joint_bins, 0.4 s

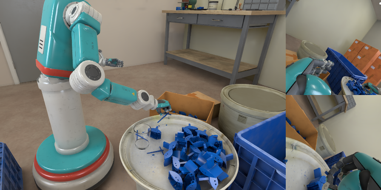R joints -16 38 9 91 -5 -2 38, 312 -343 398, 38 -17 -91, 92 -1 39, 0, tips 11 25 72, 12 34 73, 4 29 46, -6 26 41, -14 26 37. L joints 37 53 -58 82 -3 52 133, 337 94 516, -29 -96 2, -96 29 -2, 63, tips 10 8 81, 14 -69 82, 3 -70 83, -8 -70 80, -19 -69 68. Torso joints 15. Camera -160 -778 794, 56 70 -44, 78 -62 0

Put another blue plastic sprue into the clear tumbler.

108 77 171 128 127 200 117 0 128 127 129 128 127 128 128 128 128 128 129 127 128 129 127 128 128 128 128 128 128 128 255 128 128 128 128 128 128 128 128 128 128 128 128 128 128 128 128
